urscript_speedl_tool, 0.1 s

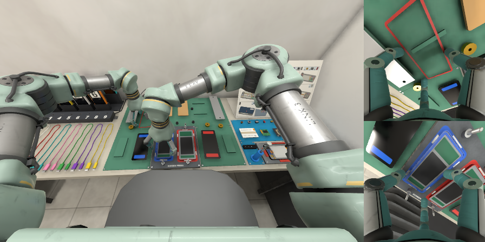R -77 459 272, -3 100 2, 97 3 25, 88, tips 0 -52 147, 45 26 146, -45 26 147. L -216 500 469, 7 100 0, 100 -7 3, 94, tips 0 55 146, 48 -27 146, -47 -28 146. Base. Head 0 48. Camera 517, 0 75 67, 100 0 0

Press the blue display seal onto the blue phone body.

speedl(in_tool([-0.013, -0.015, 0.050, 0.07, 0.03, -0.44]), a=5) # right
rq_move(97) # right
set_thumb([0.000, 0.000, 0.000]) # right
set_index([0.000, 0.000, 0.000]) # right
set_middle([0.000, 0.000, 0.000]) # right
speedl(in_tool([0.000, 0.000, 0.000, 0.00, 0.00, 0.00]), a=5) # left
rq_move(86) # left
set_thumb([0.000, 0.000, 0.000]) # left
set_index([0.000, 0.000, 0.000]) # left
set_middle([0.000, 0.000, 0.000]) # left
set_base([0.000, 0.000, 0.00])
set_head([0.00, 0.00])
